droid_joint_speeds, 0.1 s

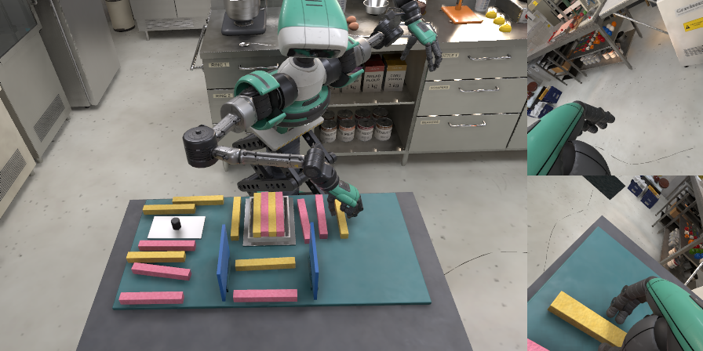R joints 119 77 -101 112 102 -61 -15, 505 -265 39, -5 -7 -100, 68 73 -8, 31, tips 15 25 125, 24 70 125, 7 70 125, -10 41 57, -22 41 51. L joints 124 94 -54 133 -76 103 -139, 337 312 249, 0 0 -100, -100 0 0, 96, tips 15 12 123, 21 -106 124, 4 -106 125, -13 -107 122, -28 -104 102. Torso joints 160. Base. Camera 1005 -956 933, -58 47 -66, 66 75 -5

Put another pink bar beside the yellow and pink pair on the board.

[0.07, -0.40, 0.01, -0.35, 0.01, -0.59, 0.07, 0.43, 0.000, 0.000, 0.000, 0.000, 0.000, 0.000, 0.000, 0.000, 0.000, 0.001, -0.003, 0.041, 0.000, 0.000, 0.000, 0.00, 0.00, 0.00, 0.00, 0.00, 0.00, 0.00, 0.00, 0.000, 0.000, 0.000, 0.000, 0.000, 0.000, 0.000, 0.000, 0.000, 0.000, 0.000, 0.000, 0.000, 0.000, 0.000, 0.000, 0.000, 0.000, 0.00]
